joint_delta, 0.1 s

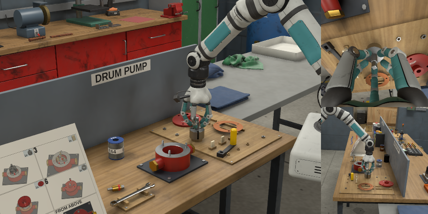R joints 20 36 99 0 45 65, 581 -189 922, 0 0 -100, 8 -100 0, 33, tips 0 -25 147, 23 -7 146, 14 20 146, -14 20 146, -23 -7 146. Torso joints 701. Base. Camera -1 1384 1613, 40 -85 -35, -91 -42 -1

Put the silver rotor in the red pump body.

R500500500500500500491t500504500i496501500m498496500r503496500l503501500 B500500500
